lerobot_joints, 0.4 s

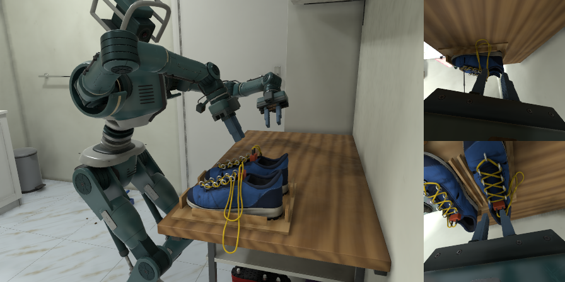R joints 116 34 -112 115 -102 69 -96, 486 -107 182, 47 1 -88, -1 100 0, 25. L joints 64 49 -57 94 104 -63 -63, 535 131 179, 21 -74 -63, 95 1 31, 30. Torso joints 313. Base. Camera 802 -1015 435, -39 88 -27, 92 40 -3
{"right_j1.pos": 115.9, "right_j2.pos": 33.5, "right_j3.pos": -112.2, "right_j4.pos": 115.1, "right_j5.pos": -102.0, "right_j6.pos": 69.4, "right_j7.pos": -96.2, "right_grip.pos": 23, "left_j1.pos": 64.3, "left_j2.pos": 49.0, "left_j3.pos": -56.9, "left_j4.pos": 94.3, "left_j5.pos": 104.4, "left_j6.pos": -62.6, "left_j7.pos": -63.3, "left_grip.pos": 28, "t1.pos": 313.0, "forward.pos": 0.0, "left.pos": 0.0, "turn_left.pos": 0.0}

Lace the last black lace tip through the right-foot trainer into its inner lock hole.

{"right_j1.pos": 123.7, "right_j2.pos": 44.4, "right_j3.pos": -109.6, "right_j4.pos": 124.2, "right_j5.pos": -95.3, "right_j6.pos": 74.4, "right_j7.pos": -100.5, "right_grip.pos": 71, "left_j1.pos": 64.2, "left_j2.pos": 54.7, "left_j3.pos": -54.7, "left_j4.pos": 102.2, "left_j5.pos": 106.1, "left_j6.pos": -63.4, "left_j7.pos": -59.3, "left_grip.pos": 73, "t1.pos": 312.4, "forward.pos": 0.0, "left.pos": -0.1, "turn_left.pos": 0.0}
